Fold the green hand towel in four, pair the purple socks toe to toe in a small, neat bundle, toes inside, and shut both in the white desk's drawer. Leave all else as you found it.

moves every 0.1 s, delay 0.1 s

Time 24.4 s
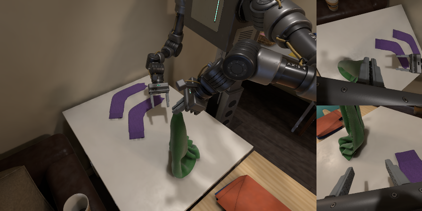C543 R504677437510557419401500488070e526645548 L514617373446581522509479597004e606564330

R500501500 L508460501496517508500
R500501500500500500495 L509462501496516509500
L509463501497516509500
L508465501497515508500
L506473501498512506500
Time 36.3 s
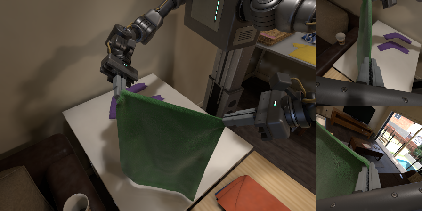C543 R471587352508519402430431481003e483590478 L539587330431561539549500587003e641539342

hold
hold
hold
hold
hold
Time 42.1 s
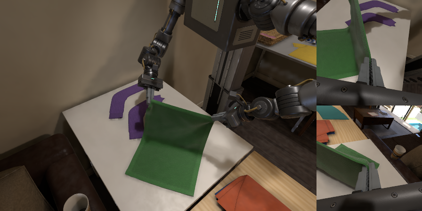C543 R491650413496548412412457481003e506639537 L558650391446570547568503573003e630556336

R511541538508504501500 L513540538493501498500
R511541537510506501500 L513540538494501499500e474551500
R512541537511509502500 L513540538494500499500
R512541536513511503500 L512541537494500500500
R512541536513513503500 L513541537494500500500
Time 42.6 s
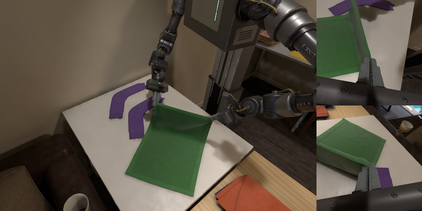C543 R497669430487560421411458482003e516643550 L564669409448576540569509572003e620577336

R512541536514513503500 L513541537494499500500
R512541537514513503500 L513540537494499500500
R511540538513513503500 L512539537494499501500
R511537538512513503500 L511537536494499501500
R511531537510510503500 L511531536495499500500
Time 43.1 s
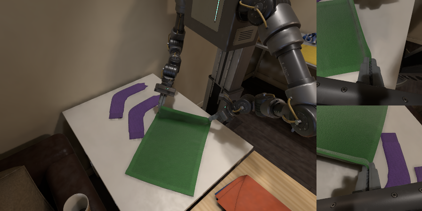C543 R503692451468576444410456492003e535645558 L571692430447579531568518571003e617612354

R511524535507507502510 L511524535497500500506e501535536
R509516530503504501507 L509516530
R506508523501501501521 L507509523499500500524
R503503515 L505504515
R502501508500500500535 L503501509500500499540
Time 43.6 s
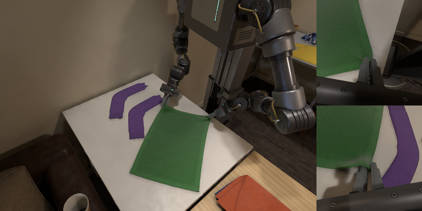C543 R508701466461579453411454496009e540644564 L575701444446580528568521571004e618623366

R501500504 L502499504500500499540
R501497502500501500530 L500497503500500500538
R500489500 L500489501
R501480498 L498480497
R502474496500501499500 L493473489500502499500
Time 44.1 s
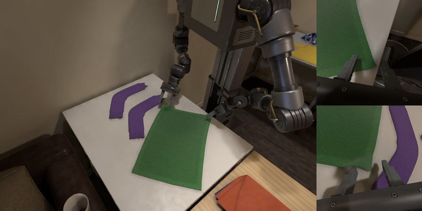C543 R509698468461579453411454497055e541643567 L576698446447580528568520571055e620624368

R504473494500502497500 L487473480499506498500
R508482493500503495500 L478483470497510498500e476473462
R512493494500504494500 L472494463496513497500e464467456
R516501495500505494497 L468501459496514496497e458461456
R517504496500506494500 L468503457496515496500e458458460
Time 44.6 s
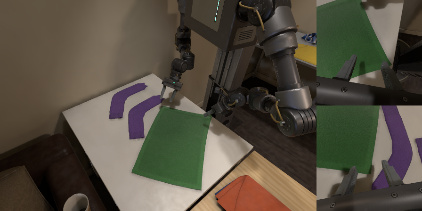C543 R513690465465582455408461501055e546644561 L566690433454583531578521559055e607609349

R517504496500506493500 L468504455495516495500
R517504496500506493500 L469505455495516495500
R517504496500506493500 L468505454495516494500
R518504496500506493500 L468505454495516494500
R517504497500506493500 L467504455495515494497
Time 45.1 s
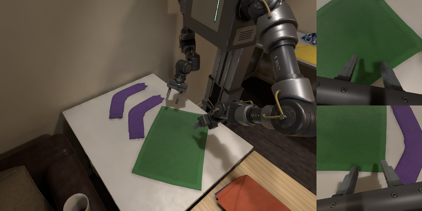C543 R522692463470586458405472511052e554645556 L550692411470589535592518533052e589591337

R517504496500506493496 L467504455495515495500e465479494
R517503496500505493500 L467503455495516495500
R517503496500505493500 L467503456495516495500
R518504496500506493500 L467504455495516495500
R517504496500506493500 L468504455495515495500
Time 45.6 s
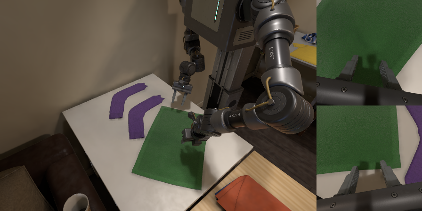C543 R530693461476589461403483520048e560644552 L534693390485593533599513508049e576584336

R517504496500506493500 L467503455495515495497
R517503496500506493497 L467503456495516495500e456492513
R517503496500505494500 L468503457495515496500e455494516
R515503496500505494500 L470503460495514497500
R512503497499504495500 L477502469496511497500
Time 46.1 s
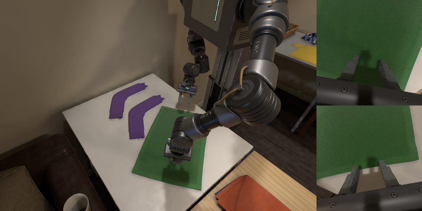C543 R538695459483591463405494530045e567642548 L518695367502596527598504480046e556580341

R508502499500503497500 L485501479497507498500
R505500500500501499500 L493500489498503499500
hold
L500501500
hold
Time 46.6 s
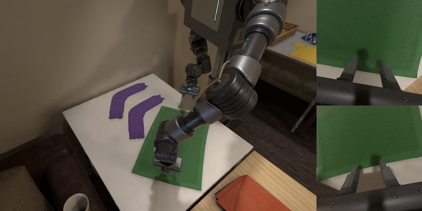C543 R542696458486592463406499534045e570642547 L511696358507597523595500469046e546580346

hold
R498509497 L496508496
R497517495500499499500 L493517492500501500500
R497521493500498499500 L491523490
R498519494 L491522490
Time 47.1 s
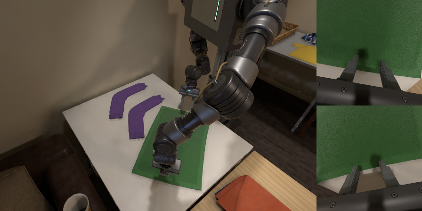C543 R542701457487592463406500533045e569642547 L509701356508597523595500468046e542586351

R499515496 L494517493
R500511499 L498511497
hold
R501504501 L501504500
hold
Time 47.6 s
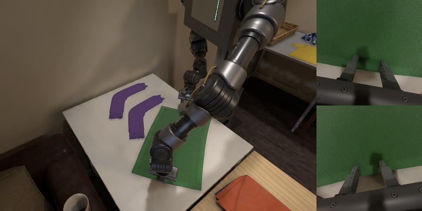C543 R541706455487592462405500532045e570641546 L507706353507597523595500468046e540590355

hold
R501504501500499499490 L501503500500500500490
L501503500500499500500
R501503501501499500490 L501503500500499499490
R500502501501500500490 L501502500500500499490
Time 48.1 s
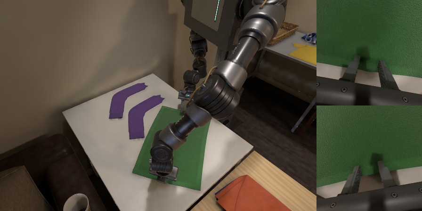C543 R541706455488591461405500531035e570642547 L507706353507597523595501469036e540590355

R500502501501501499490 L501502500500500499490
R500502501501500499490 L501502500500500500490
R500503500501499500490 L501502500500499500490
R500503500500500500490 L501502500500500500490
R500502501500501500492 L501503500500500499492
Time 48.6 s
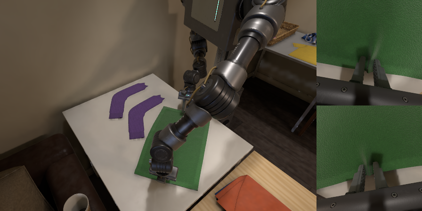C543 R541706455488592462405500531016e570642547 L507706353507597523595500469017e540590355

R499502501500500500492 L501502500500500499492
L501502500500500500495
hold
R499502501501500500500
hold
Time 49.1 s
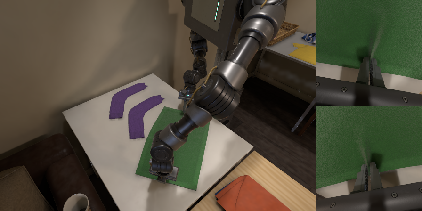C543 R542705455488591461405500531007e570642547 L507706353507597523595500469005e540590355

hold
R493497500501498501500 L503497499500497499500
R485491499502495502500 L508491497500493499500
R474480497503490503495 L514481494500489500500
R465471496503487504500 L519471492500485500500
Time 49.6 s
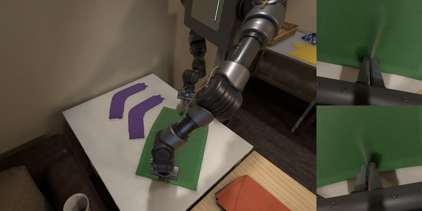C543 R538703455488592463404498527006e564643546 L509704353506597523597500475004e545586349

R459466496503485505500 L523464490501482500500
R458465496504483506500 L525463491501481500500
R461466495504483506500 L527464495501481500500
R463467495503483505500 L531466500500481500500
R470470496502483504500 L536470507500482500500
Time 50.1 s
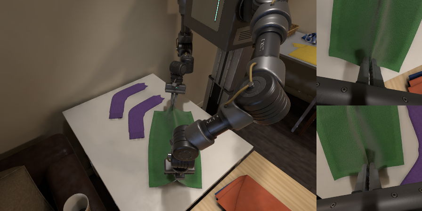C543 R517686453489593465401488499004e540646543 L521686349498597524600500506004e569573334

R475472496501482504500 L543472514499482500500
R480474496501483504500 L545474518499482501500e557482490
R480474497501483503500 L546474520499482501500e556482494
R478475496500483503500 L546475521499481501500
R479476496500482503500 L545476521499482500500
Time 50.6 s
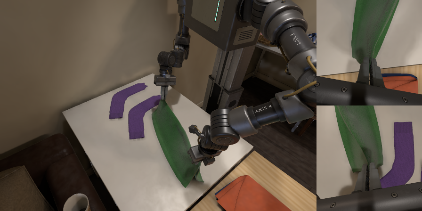C543 R506673451494593465406483471004e539646536 L541673355491597520594502535004e593565329

R484480498501484503500 L543480520500484500500
R489486501502486503500e490497489 L541487519500486499500
R498500506503489502500e496499499 L535500518501490499500
R508512511503492501500e504501509 L530512518502494498500
R519522517505496500500 L528521520502497498500
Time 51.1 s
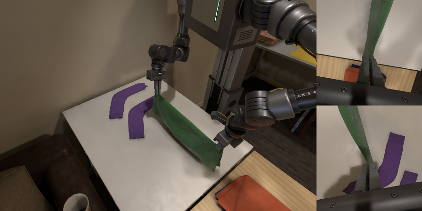C543 R499665451499594466417480447004e537645528 L562665364486598516581502558004e616560332

R527525521506498500500 L529524522502499498500
R533525525506500500500 L533525525502499499500
R536524528506501499500 L536524527502499500500
R536524528506501499500 L536524528
R535526527506500499500 L534525527501500500500e502518504
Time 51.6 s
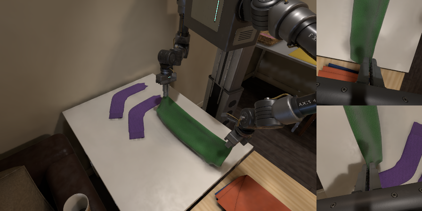C543 R513677462499597475419485444004e540646544 L578677376488597519579498561004e619564333

R533528526505500498500 L532527526
R530529524504499498500 L531529524500500499500
R530529523504498498500 L530530523e498530507
R529529522504498498500 L530529522
R527528521503498498500 L528527521499500499500
